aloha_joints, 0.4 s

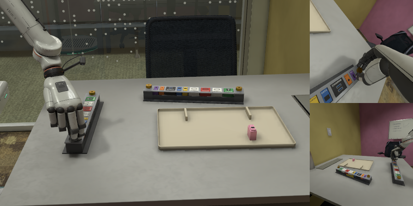R joints 20 9 134 -80 33 102, 475 -245 67, -1 0 -100, 37 -93 0, 20, tips 21 45 176, 34 87 178, 9 86 178, -14 57 94, -30 56 84. Torso joints 451. Base. Camera 624 -1525 741, 9 91 -41, 99 -11 -2
[0.353, 0.158, 2.346, -1.391, 0.577, 1.778, 0.15, 0.021, 0.045, 0.176, 0.034, 0.087, 0.178, 0.009, 0.086, 0.178, -0.014, 0.057, 0.094, -0.030, 0.056, 0.084, 0.451, 0.000, 0.000, 0.000]

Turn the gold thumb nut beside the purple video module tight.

[0.281, 0.231, 2.244, -1.262, 0.841, 1.847, 0.01, 0.022, 0.059, 0.173, 0.032, 0.083, 0.177, 0.008, 0.079, 0.175, -0.014, 0.057, 0.089, -0.029, 0.057, 0.079, 0.451, 0.000, 0.000, 0.000]
